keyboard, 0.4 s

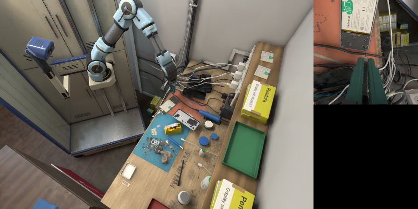R 86 894 741, 14 98 16, -73 0 68, 7. Camera 970, -2 82 58, 100 3 0

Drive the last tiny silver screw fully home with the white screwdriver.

> d5 s1 q45 x7
